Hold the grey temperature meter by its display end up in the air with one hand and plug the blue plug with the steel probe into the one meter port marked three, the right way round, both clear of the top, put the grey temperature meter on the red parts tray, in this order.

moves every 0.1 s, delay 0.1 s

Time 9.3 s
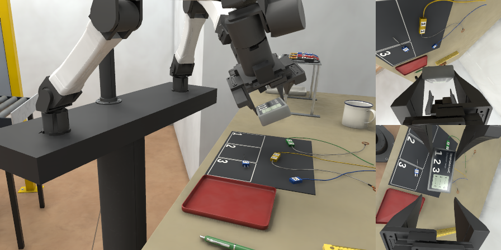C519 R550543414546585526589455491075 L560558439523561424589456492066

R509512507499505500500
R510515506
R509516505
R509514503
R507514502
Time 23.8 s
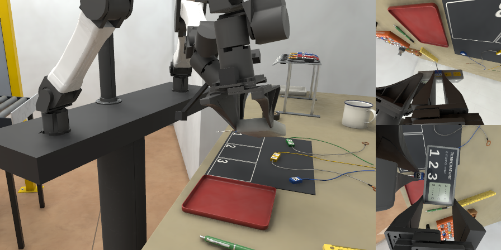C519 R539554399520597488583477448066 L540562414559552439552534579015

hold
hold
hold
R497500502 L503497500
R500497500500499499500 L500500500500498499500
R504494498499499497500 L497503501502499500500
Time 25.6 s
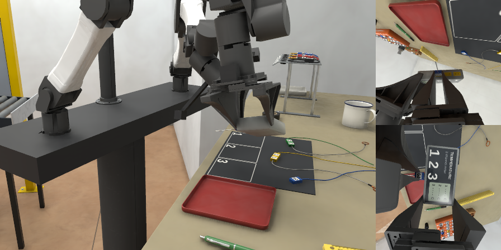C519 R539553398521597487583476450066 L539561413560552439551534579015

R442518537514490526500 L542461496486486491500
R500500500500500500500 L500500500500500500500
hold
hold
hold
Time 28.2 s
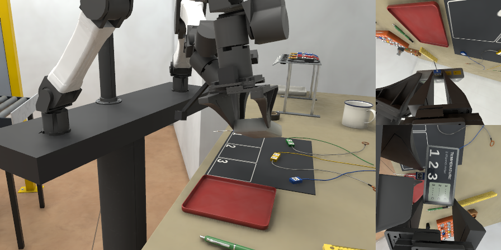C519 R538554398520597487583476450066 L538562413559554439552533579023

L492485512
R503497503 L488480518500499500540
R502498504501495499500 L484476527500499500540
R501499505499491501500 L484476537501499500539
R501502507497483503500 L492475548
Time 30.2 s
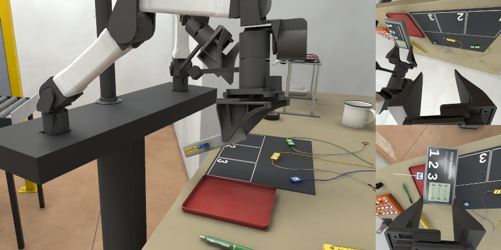C519 R530562402505598482560512579066 L537546464560554441550532580075

R490504497497469511500
R490504497497469511500
R491503497497469511500
R491503496497469511500
R492501496497469511500
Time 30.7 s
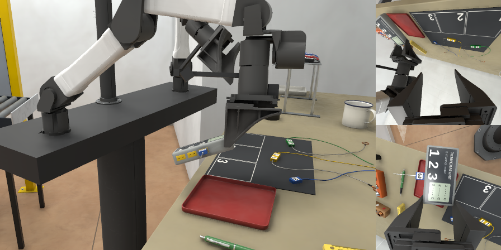C519 R527565402499598479513521597066 L537546464560554441550532580075

R493501496497469511500
R494501497497469511500
R495501497497470511500
R495500497498469512500
R496501497498469512500
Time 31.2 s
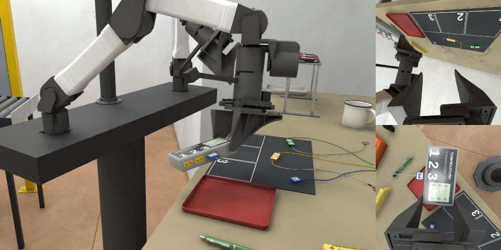C519 R525567401495597476462521590066 L537546464560554441550532580075

R496501498498469512500
R497501499497470512500
R498501500497470512500
R499503500498470512500
R499508501498471512500
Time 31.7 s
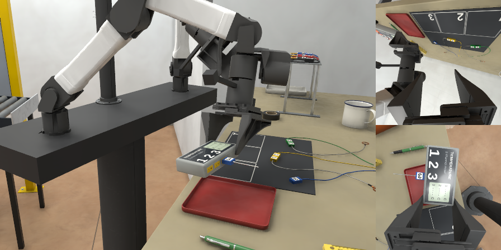C519 R524569402490595472422510561066 L537546464560554441550532580075

R499512501498474511500
R499513499498483507500
R499510497
R500504497497497501500
hold
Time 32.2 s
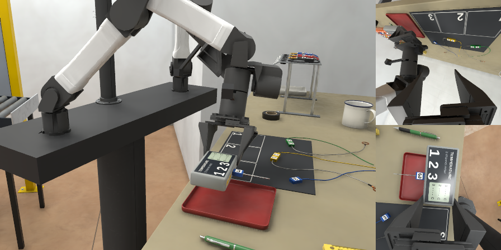C519 R524576403488595470407500537066 L537546464560554441550532580075

hold
hold
R500501496497500500500
R501506497498501500500
R502514497499502499500
R503520498499502498500
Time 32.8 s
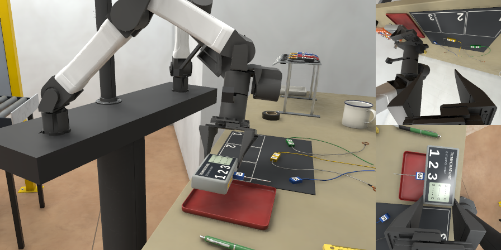C519 R524578403488595470407500537066 L537546464560554441550532580075

R502521499500502498500
R500518499
R500514500
R499511499499501500500
R499508498
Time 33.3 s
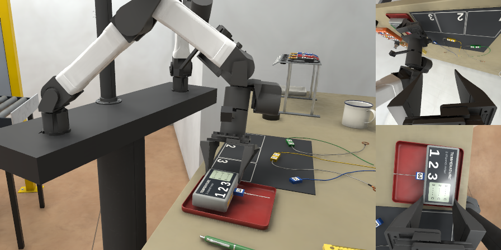C519 R525587404490596472408502539066 L537546464560554441550532580075

R499505498
hold
R499504499
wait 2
R499504499500500501510
hold
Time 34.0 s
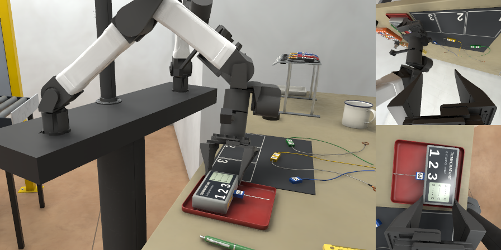C519 R525588404490595472408502539066 L537546464560554441550532580075

hold
hold
R500498500
R500494501
R500485502
R501473504
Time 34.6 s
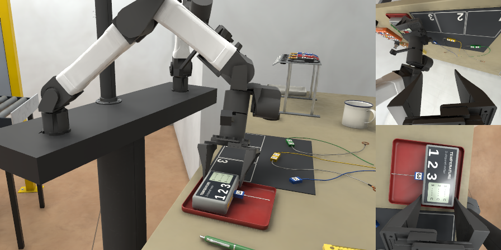C519 R525588404489595472408501539075 L537546464560554441550532580075

R503461506
R505451510
R505453510
R504462509
R502477506
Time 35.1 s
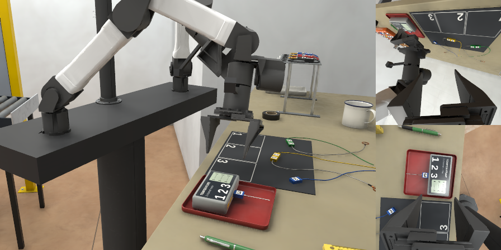C519 R526571407489595472408501539075 L537546464560554441550532580075

R501488503
R500495501500501499500
hold
hold
hold
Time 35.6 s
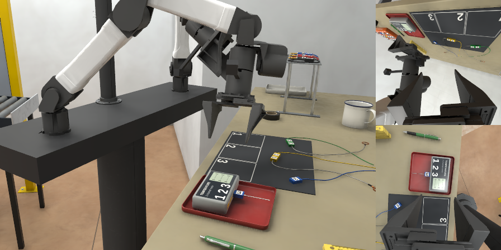C519 R527566409490595472408502539075 L537546464560554441550532580075

hold
hold
hold
hold
hold
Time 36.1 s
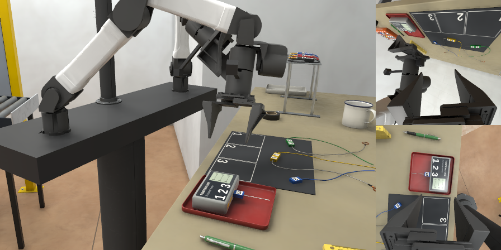C519 R527566409490595472408502539075 L537546464560554441550532580075

hold
hold
hold
hold
hold
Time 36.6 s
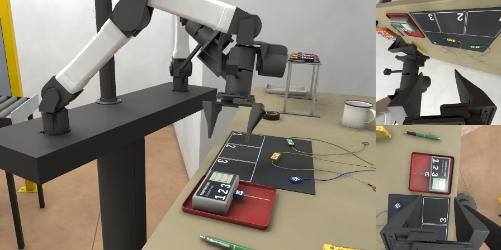C519 R527566409490595472408502539075 L537546464560554441550532580075

done
